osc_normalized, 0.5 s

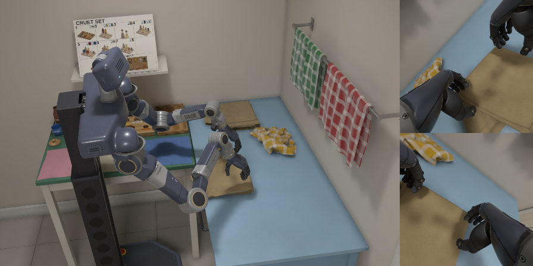R 532 -23 879, -16 8 -98, 98 -11 -17, 50, tips 15 14 125, 21 79 125, 4 79 125, -13 80 122, -28 82 109. L 542 153 880, -18 0 -98, -92 34 17, 50, tips 15 -15 124, 21 -79 126, 4 -80 125, -13 -80 121, -27 -82 110. Base. Camera 146 -1428 2117, 13 81 -57, 98 -19 -4

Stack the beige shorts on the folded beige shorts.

[0.476, -0.006, -0.227, -0.016, -0.005, -0.030, -0.04, 0.000, 0.000, 0.000, 0.000, 0.000, 0.000, 0.000, 0.000, 0.000, 0.000, 0.000, 0.000, 0.000, 0.000, 0.000, 0.479, 0.028, -0.231, 0.004, -0.010, 0.004, -0.03, 0.000, 0.000, 0.000, 0.000, 0.000, 0.000, 0.000, 0.000, 0.000, 0.000, 0.000, 0.000, 0.000, 0.000, 0.000, 0.000, 0.000, 0.000]
